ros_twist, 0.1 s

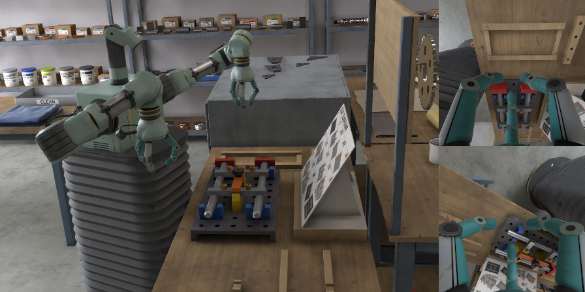R 356 -289 265, 1 0 -100, -33 95 0, 56, tips 0 -36 137, 31 18 137, -31 18 137. L 329 357 269, 0 0 -100, 64 76 0, 35, tips 0 26 147, 22 -13 147, -23 -13 147. Base. Camera 1242 -1465 867, -46 81 -35, 88 47 -7

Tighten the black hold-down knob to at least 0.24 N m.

right_twist: {linear: {x: -0.054, y: -0.145, z: 0.019}, angular: {x: 0.09, y: 0.04, z: -0.03}}
right_gripper: {position: 0.056}
right_thumb: {thumb_x: 0.000, thumb_y: 0.000, thumb_z: 0.000}
right_index: {index_x: 0.000, index_y: 0.000, index_z: 0.000}
right_middle: {middle_x: 0.000, middle_y: 0.000, middle_z: 0.000}
left_twist: {linear: {x: 0.000, y: 0.000, z: 0.000}, angular: {x: 0.00, y: 0.00, z: 0.00}}
left_gripper: {position: 0.036}
left_thumb: {thumb_x: 0.000, thumb_y: 0.000, thumb_z: 0.000}
left_index: {index_x: 0.000, index_y: 0.000, index_z: 0.000}
left_middle: {middle_x: 0.000, middle_y: 0.000, middle_z: 0.000}
cmd_vel: {linear: {x: 0.000, y: 0.000}, angular: {z: 0.00}}
